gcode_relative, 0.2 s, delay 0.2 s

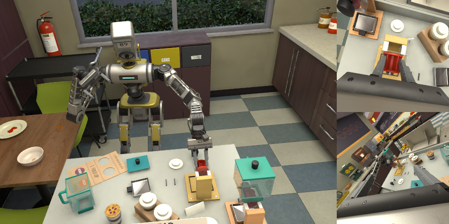R 378 -86 413, 66 74 -16, 62 -65 -44, 110. L 671 430 166, 50 8 -86, 12 -99 -2, 37. Base. Camera 1545 396 1043, -83 -10 -56, -7 100 -6

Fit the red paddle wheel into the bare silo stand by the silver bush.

T2 G91 G1 X-9.4 Y-1.6 Z16.3
